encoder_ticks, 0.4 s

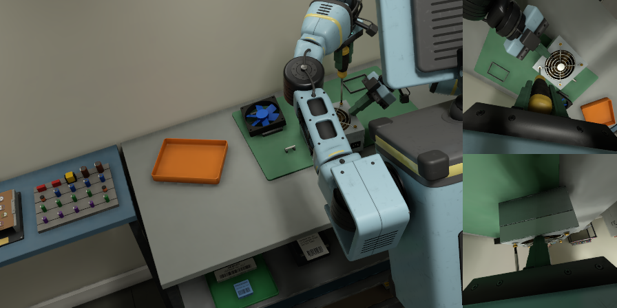R joints 82 24 -63 83 96 -58 -47, 552 21 113, 3 80 -60, -100 3 0, 0. L joints 124 3 -89 50 -82 99 -107, 605 35 268, 0 -1 -100, -43 90 0, 31. Torso joints 441. Base. Camera -572 575 1235, 69 -10 -71, -26 -96 -13
2979,2321,1333,2990,3145,1392,1516,0,3464,2084,1034,2617,1119,3169,829,31,441,0,0,2048

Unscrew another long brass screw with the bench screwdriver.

2979,2317,1328,2982,3141,1388,1516,0,3468,2070,1019,2587,1129,3161,1429,0,440,0,0,2048
